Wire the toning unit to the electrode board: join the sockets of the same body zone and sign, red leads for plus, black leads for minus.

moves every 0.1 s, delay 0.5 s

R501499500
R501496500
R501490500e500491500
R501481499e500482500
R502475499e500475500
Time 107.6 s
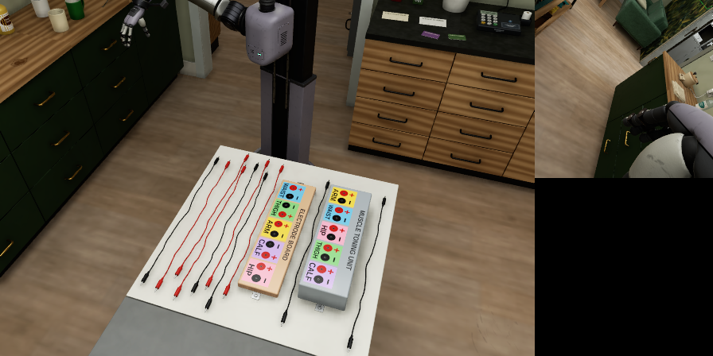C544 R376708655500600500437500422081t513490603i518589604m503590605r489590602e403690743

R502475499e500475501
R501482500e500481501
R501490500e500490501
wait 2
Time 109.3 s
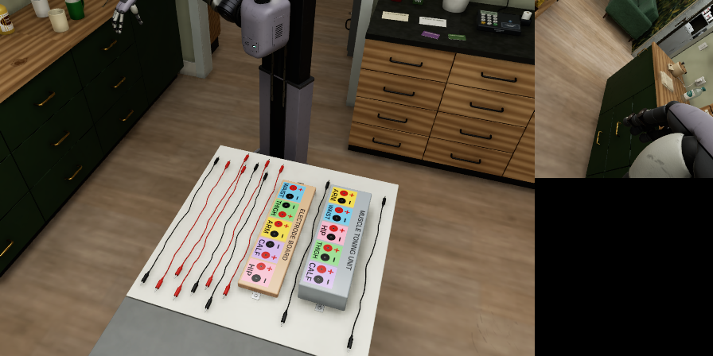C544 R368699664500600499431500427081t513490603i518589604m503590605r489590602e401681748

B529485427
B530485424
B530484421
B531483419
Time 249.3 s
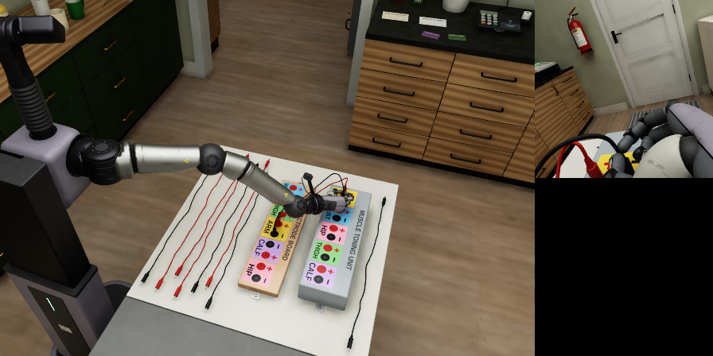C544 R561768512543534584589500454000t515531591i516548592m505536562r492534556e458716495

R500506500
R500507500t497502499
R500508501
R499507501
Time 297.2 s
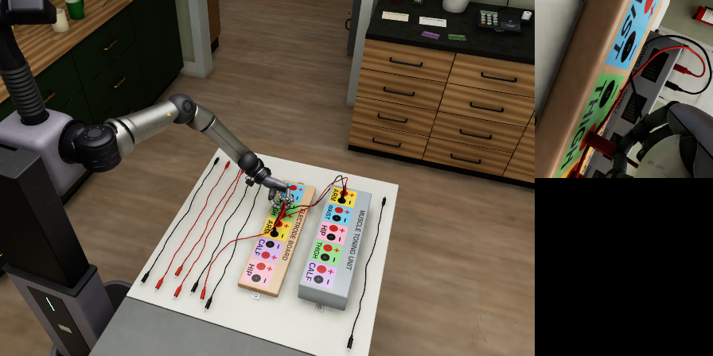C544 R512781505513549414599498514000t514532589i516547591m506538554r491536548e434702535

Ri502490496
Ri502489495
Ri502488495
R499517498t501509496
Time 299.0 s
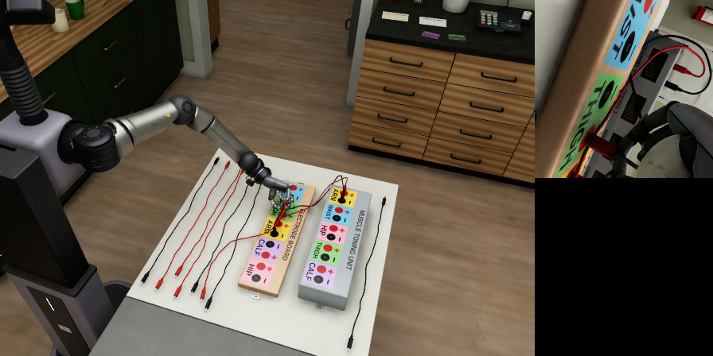C544 R512781505513549414599498514000t514531589i516546591m506538553r491536547e435703535

R498518499t501514493i500486494
Ri503486494
hold
Rt503512493i503487494
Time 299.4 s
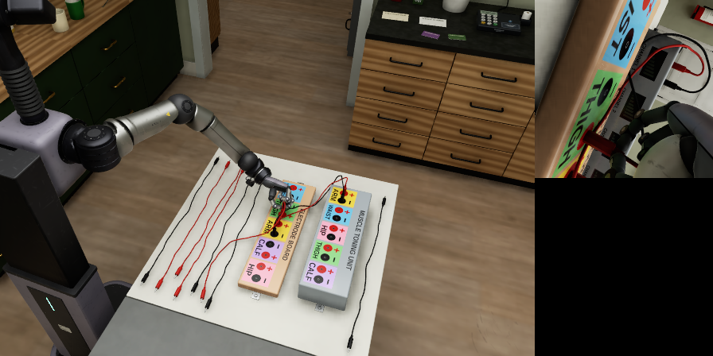C544 R512780505513549414599497514000t515531589i519546590m506538553r491536547e434703535

Rt503511494i502488495
Rt503510495i502489496
hold
R499514498
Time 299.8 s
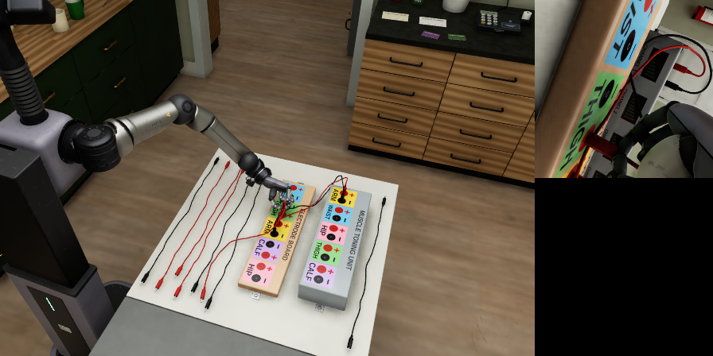C544 R512781505513550414599498514000t513531590i516546590m506538553r491536547e434703535

R499505499500500501500i502490496
R498495499500500500500t503509495
R499493499t502506497i501494498m500500502r500499501
R499493499499500499500t501499499i500503500m499499506r500499504
Rt500494501i499509501m499500507r500497506
R498495499t500493501i499511501m500499506r500498507
Rm500500504
Rt500497500i499503500
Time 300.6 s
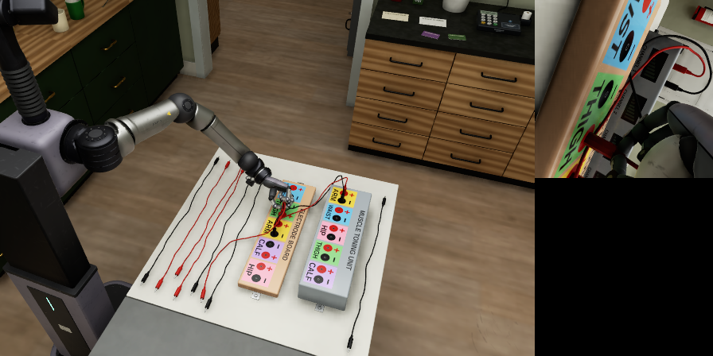C544 R512781505513550415599498514000t514531590i516545591m506538553r491536547e434702536

hold
hold
R497499501500500501500
R497500502500500502500
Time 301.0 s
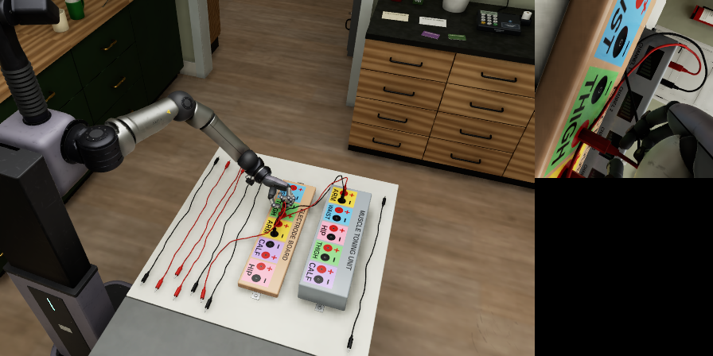C544 R512779505514550414599497514008t515525590i515554591m505537561r492533554e433701537

hold
R498499501500500502500
R499499500
hold
hold
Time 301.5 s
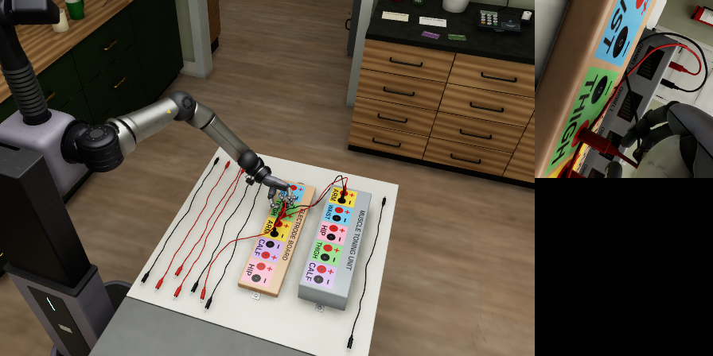C544 R512779505513550414599498514010t515524590i514556591m505537562r492533556e433700537

hold
R498500500
R498501500500501499500t500504500i501496500
Rt500505500i501495500
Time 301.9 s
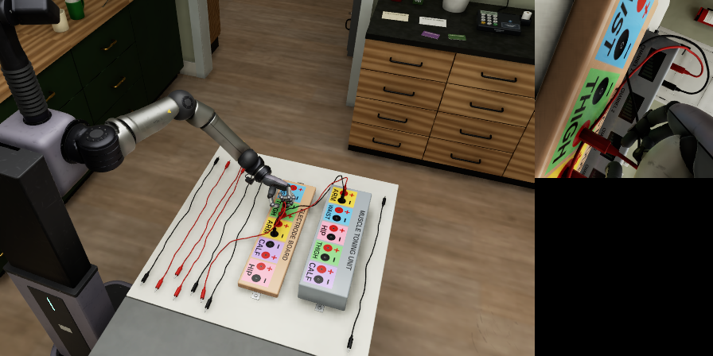C544 R512779505512550414599500514010t515524590i514556591m505537562r492533556e433699536

hold
Ri500495500
Ri500496500
Rt500501500
Rt500502500
Rt500500499i500498499
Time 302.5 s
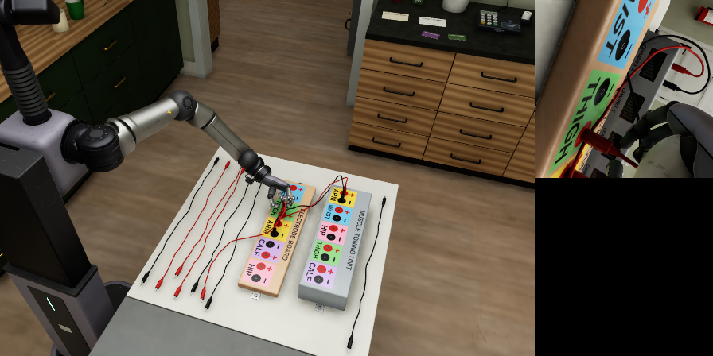C544 R512779506512550414599500513006t515526590i515553592m505537562r492533556e433700536

Rt500504498i501494497m500500499r500501498
Rt501509494i502489493m500500497r500500497
Rt502513492i503487491
R498501500t502511495i502488493m500500497r500500498
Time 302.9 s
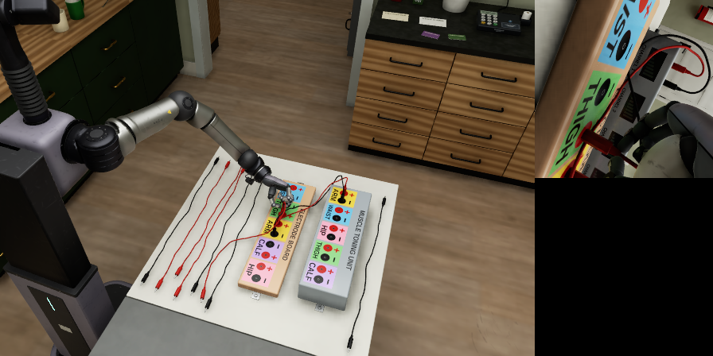C544 R512779506512550414599499513001t515529590i515548592m505537562r492533556e433700536

R498503499t501510495i500489493m500500497r500500498
R498504499i502489494r500500498
R499505498t502507496i502491495m500500497r500500498
R499507498t501505497i501493496r500500498
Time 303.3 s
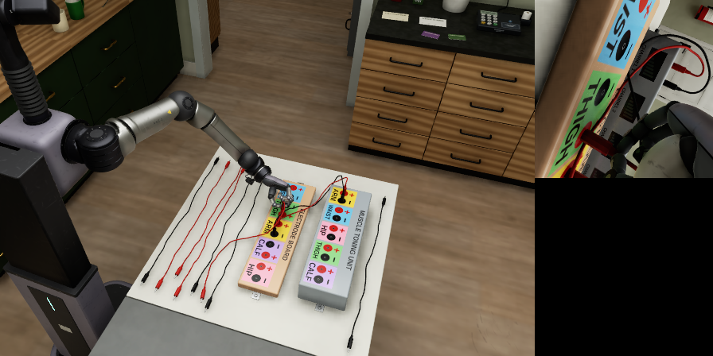C544 R512779505512550414599499513000t515531589i516546591m505537561r492534554e433700536

R499508498t501504498i501494497m500500498r500500498
R499508498500500501500t502503499i501495498m500500498r500501498
R498508498t502504499r500501498
R498509498t502505498m500501498
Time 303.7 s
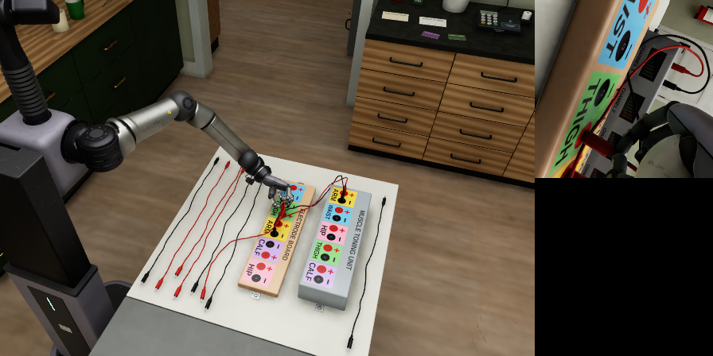C544 R512779506512550414599499513000t514532589i516546591m505537557r492534551e433700536

R498511498i501494497r500501499
R498512498i501493497
R498513498t502507497i502492496r500501499
R498514497t502509496i502489495
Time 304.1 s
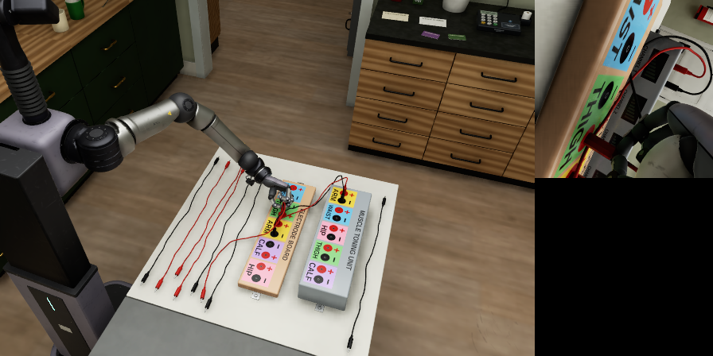C544 R512780506512550414599499513000t513531589i516546591m505537554r492534549e434702536

R497516497t502510495i502488494
Rt502512494i502486493
R497517498t502513493i502485492
R498518498
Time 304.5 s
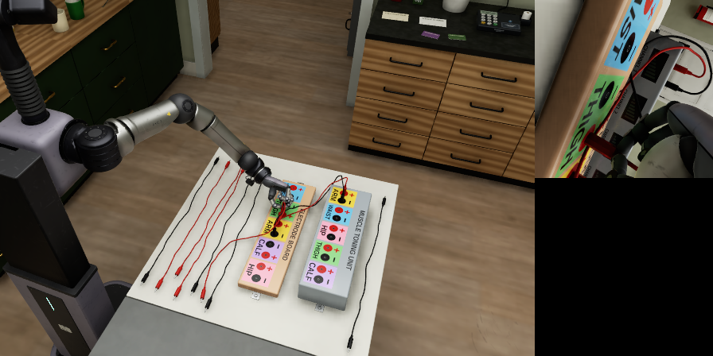C544 R512781506512549414599498513000t514531589i516547590m505538552r492535547e434702535

R499518498t503512493i503486492
R499519497
Rt503511494i503487493
R499519496
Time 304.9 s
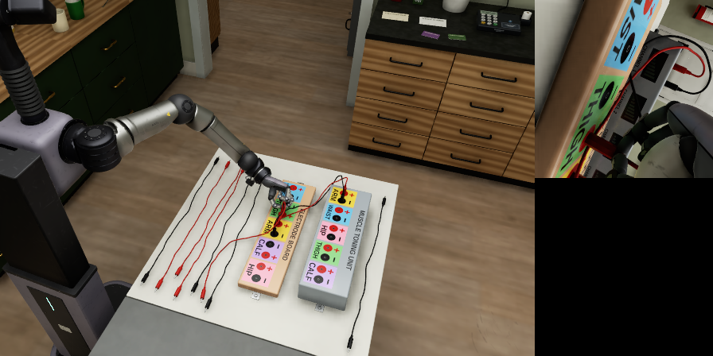C544 R512781506513549414599498513000t514532589i516547590m505538552r491536547e434703535

Rt503512493i503485492
hold
hold
R500519498
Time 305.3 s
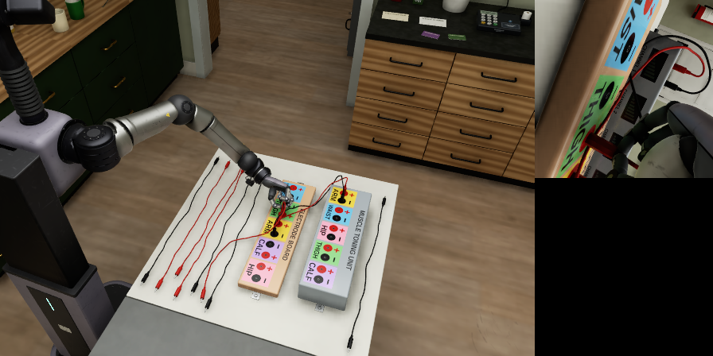C544 R512781506513549414599497513000t514532589i516547590m505538552r491536547e434703535

hold
R500519499
R500519500
R499519500
R498519500
R497519498
R497519497
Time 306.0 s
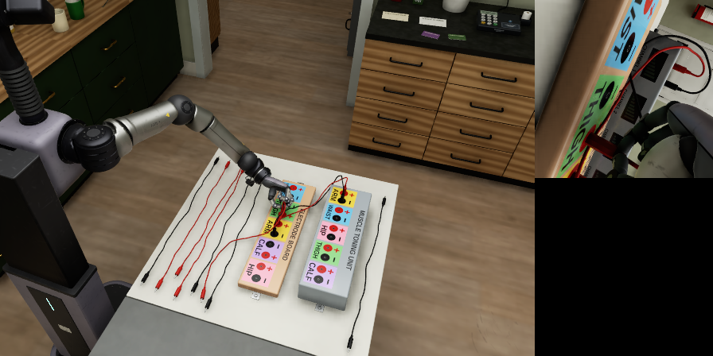C544 R512781506513550414599497513000t514532588i516547590m505538552r491536547e434703535

R498519495
R499519494
R501519495
R502519496
R502519497
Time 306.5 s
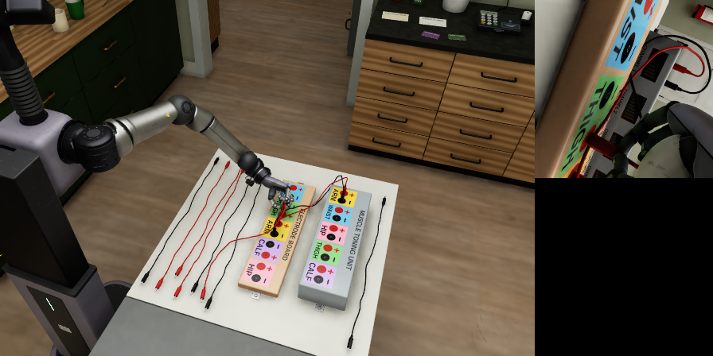C544 R512781506513550414599497513000t514532588i516548590m505538552r491536547e434703535

R502519499
R501519499
R500519498
R499519498
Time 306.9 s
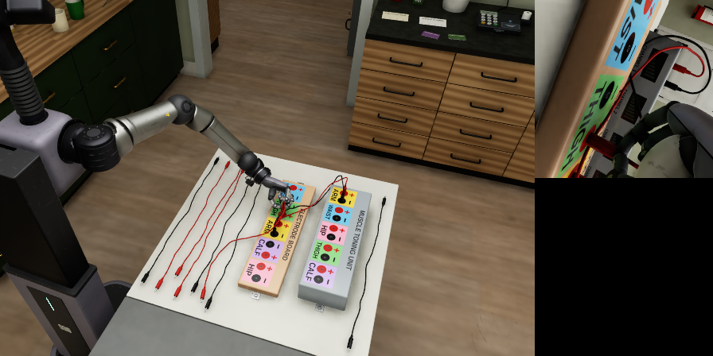C544 R512781505513550414599497513000t514532588i516547590m505538552r491536547e434703535

hold
hold
hold
R499510499
R499502499
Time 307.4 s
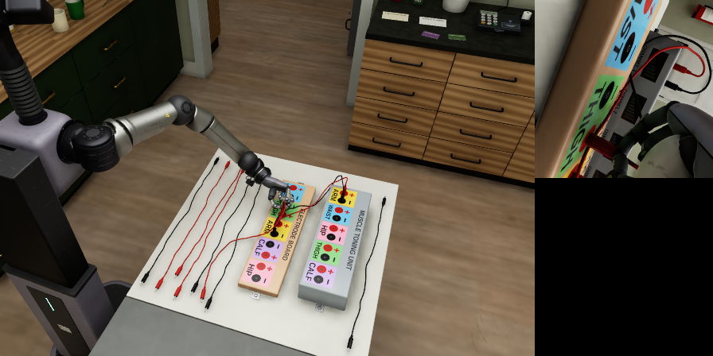C544 R512781505513550414599497513000t514531588i516547590m505538552r491536547e434704535

R499499499
R499498499e500492500
R498497499
R498496499t502511494i502489493
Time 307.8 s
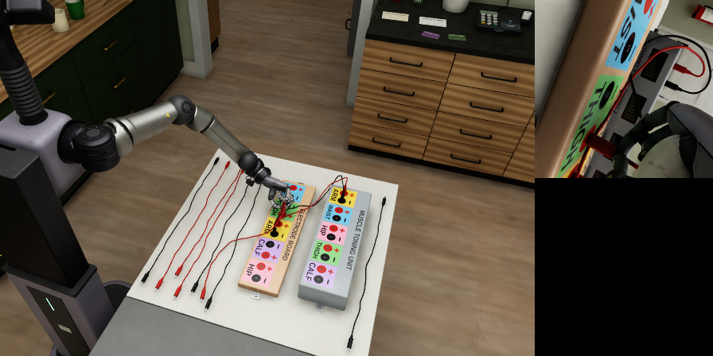C544 R512781505513550414599497513000t514531588i516547590m505538552r491536547e434703535

Rt502508496i502491495
Rt501506497i501493497
R498498499t501504498i501495498
Rt500502499i501497499
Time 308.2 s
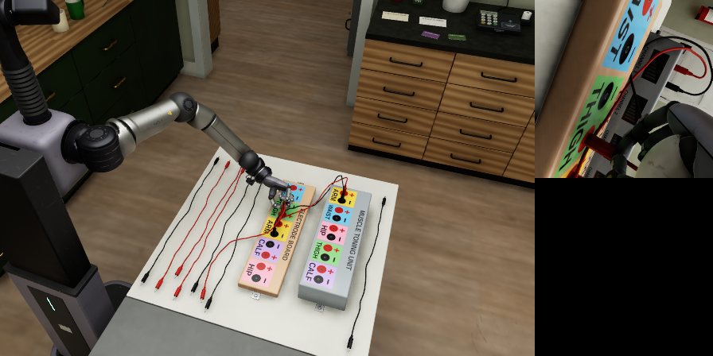C544 R512781506512550414599500513000t514531589i516546591m505538552r492536547e434701536

Rt500501499m500500501r500500501
Ri500498499m500499502r500500502
Rt500501500i500499500m500500501r500500501
Rt500501500i499500500m500500499r500500499
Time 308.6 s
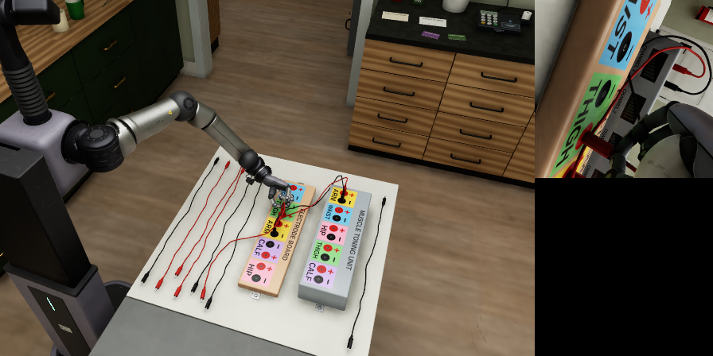C544 R512780506512550414599500513000t515531590i516546591m505538552r492536547e434700536

R499499500t500498500i500502500
Rt500497500i500503500
R499496503t500495500i500504500
R498490508t500494500i499508500m500500502r500499502
R497479513t500496501m500500505r500499504
R496466516m500500506r500500505
R496456516m500500505r500499505
R497450514m500500505r500499504
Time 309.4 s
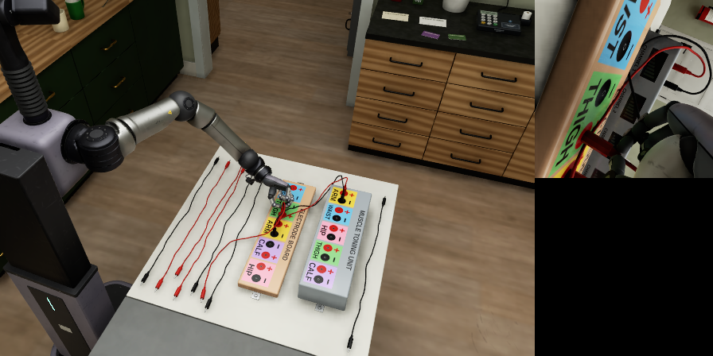C544 R512780506511550414599500513001t515529590i516548591m505538552r492536547e434700536

R497452511m500499504r500499503
R498458509r500500502
R498470506
R498482503r500500501
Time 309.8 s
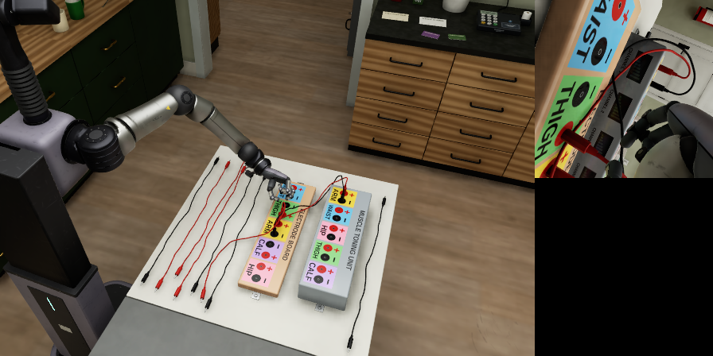C544 R511773510512550414599500513009t515524590i515555591m505537558r492535551e433695537

hold
hold
hold
hold
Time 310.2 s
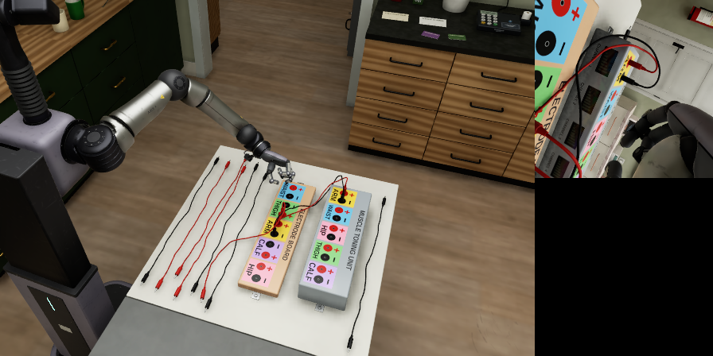C544 R511758513511550414599500513009t515524591i515555591m505536562r492534555e429683538

B497502500
B486508500
B472515500
B460521500
B455524500
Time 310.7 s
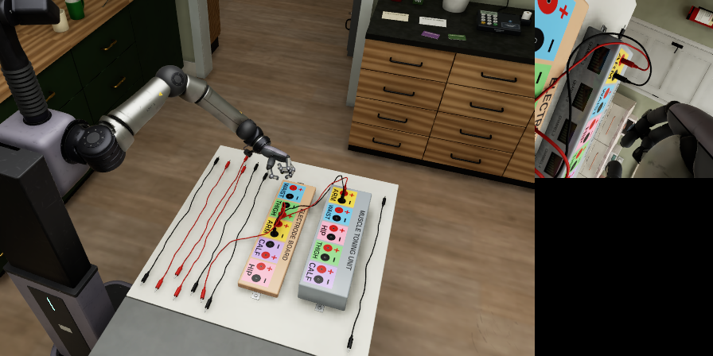C544 R510755514511550414599500513009t515524591i515555591m505536562r492534555e429680538

B456523500
B464519500
B477513500
B491505500
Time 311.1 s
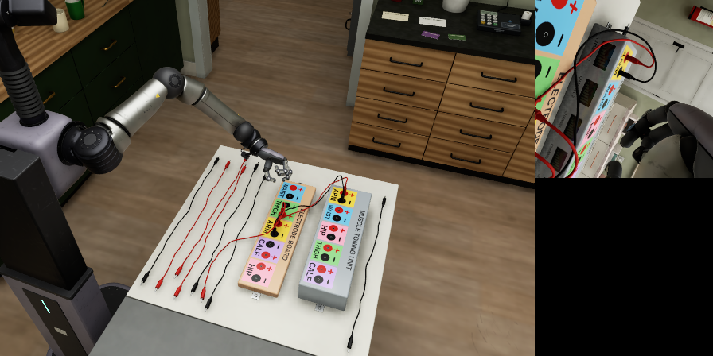C544 R506756511511549414599501513009t515524591i515555591m505536562r492534555e423680533

hold
hold
hold
hold
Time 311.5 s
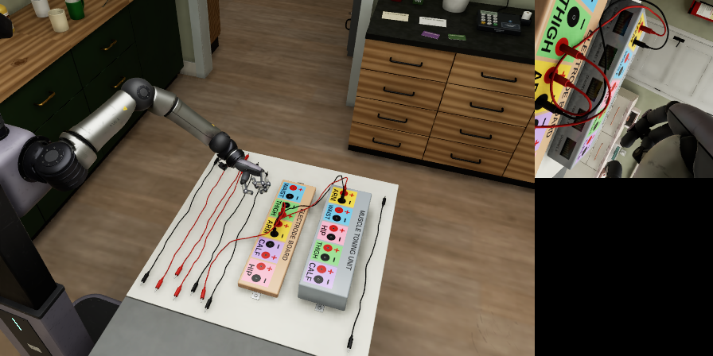C544 R489754495512550414599500513009t515524591i515555591m505536562r492534555e408680520

hold
hold
R500500500
hold
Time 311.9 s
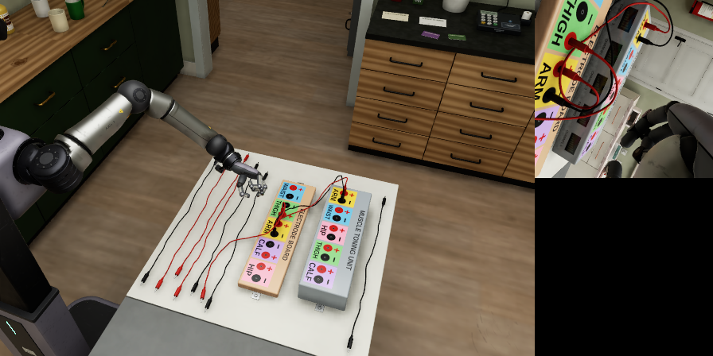C544 R488755495511550414599500513009t515524591i515555591m505536562r492534555e406680518

hold
hold
hold
R499498500
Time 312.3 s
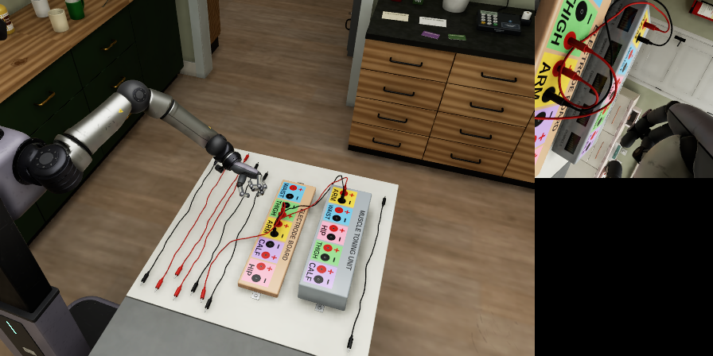C544 R488755494511550414599500513009t515524591i515555591m505536562r492534555e406680518

Re499501499
Re498502499
Re497503498
Re497503497
Re496504497
Re496505496
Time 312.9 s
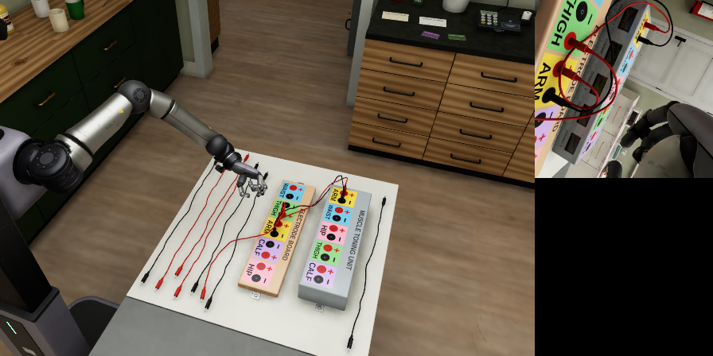C544 R488755494511550414599500513009t515524591i515555591m505536562r492534555e406680518

Re495506496
Re495507495
Re495507494
Re495508494
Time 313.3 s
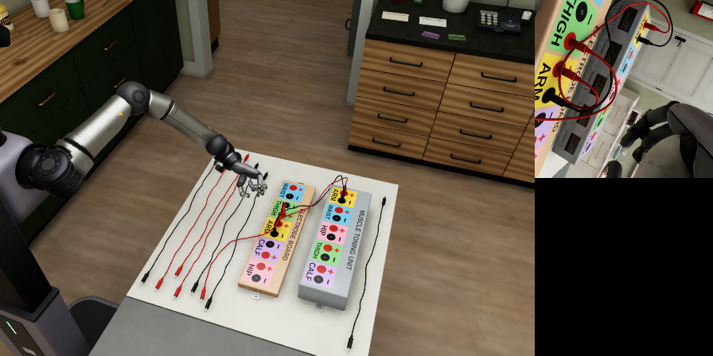C544 R488755494511550414599500513009t515524591i515555591m505536562r492534555e405681517

Re495508493
Re495508494
Re496508494
R499499499
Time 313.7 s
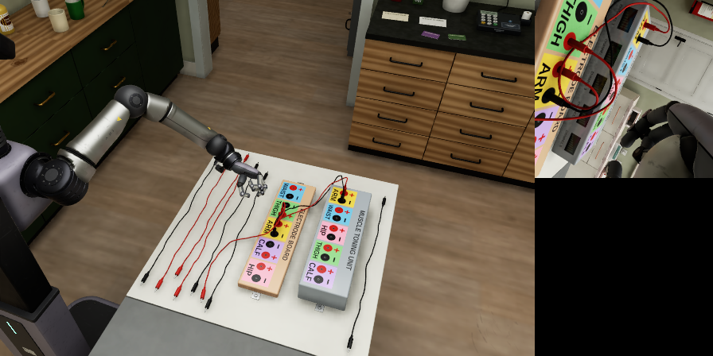C544 R488755494511550414599500513009t515524591i515555591m505536562r492534555e404683516

Re498505497
hold
hold
hold
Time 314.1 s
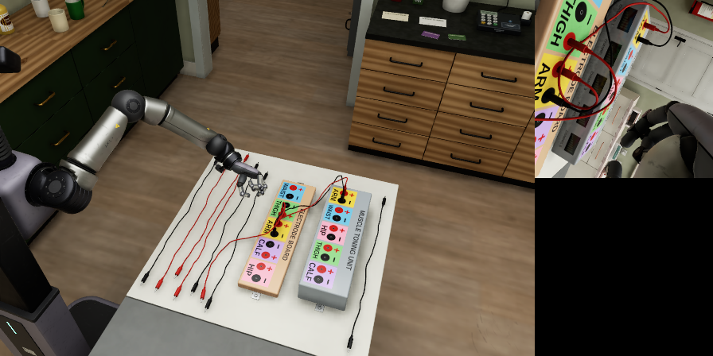C544 R488755494511550414599500513009t515524591i515555591m505536562r492534555e402685514

hold
R493503490501500500500t499498500i499502500
R486507478502499500500
R476512463505498501500
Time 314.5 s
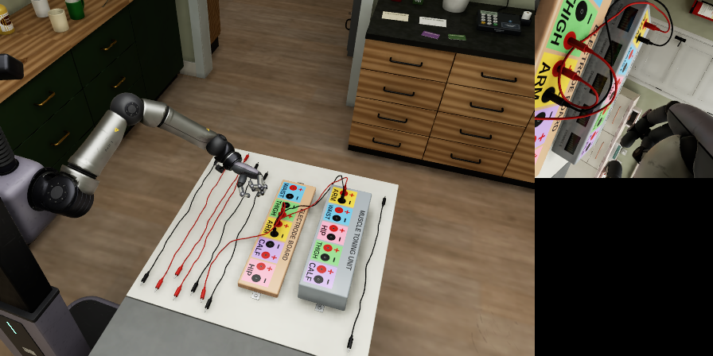C544 R488755494511550414599500513009t515524591i515555591m505536562r492534555e401687513

R470516452507497501500t500499500
R466518445509497502500e475503514
R464519442509497502500e470524527
R466518445509498503500
R468515452509498503500e465585543
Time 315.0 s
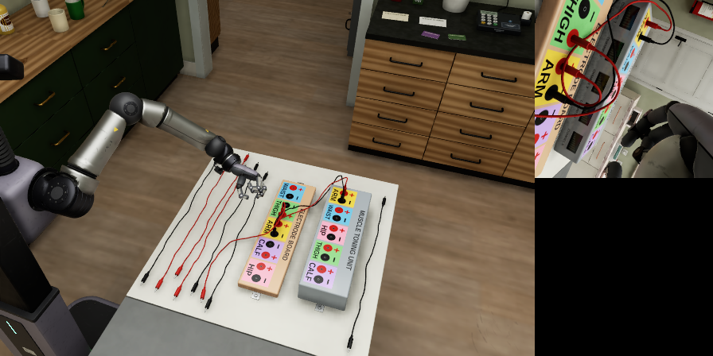C544 R487756492512550414599500513011t514523591i514557591m505536562r492534555e400686513

R471513460509498503500e473594533
R471514460510497502500e486590519
R470516454511496502500e501578505
R467518447511495501500e515568494
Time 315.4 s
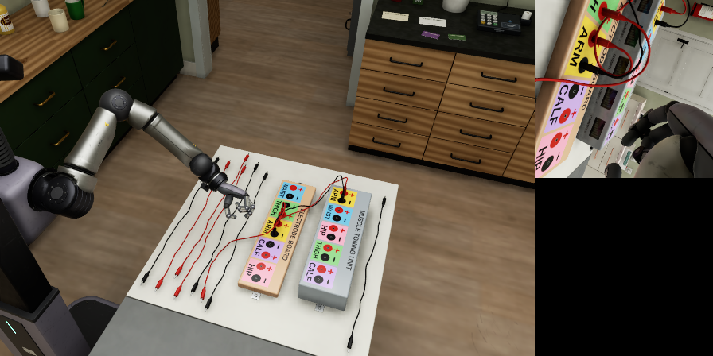C544 R478762476515558420598500518012t514522591i514557592m505536562r492534555e392687518

R466519444510495501500e527557486
R469521448508496500500e530551481
R473524455507497500500e529545479
R480526468505498500500
